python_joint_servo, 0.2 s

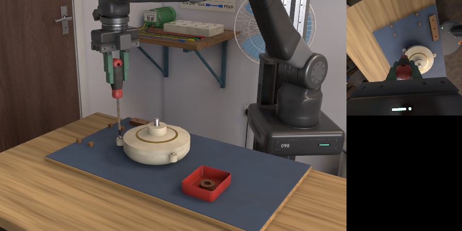R joints 57 50 37 0 93 -94, 361 -590 223, -1 0 -100, -60 80 0, 31. Torso joints 430. Camera 1434 -517 529, -93 6 -36, 6 100 1
arm.servo_j([0.997, 0.865, 0.649, -0.008, 1.629, -1.644])
arm.gripper.move(0.031)
torso.move(0.430)

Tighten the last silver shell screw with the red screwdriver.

arm.servo_j([0.995, 0.868, 0.642, -0.009, 1.631, -2.130])
arm.gripper.move(0.022)
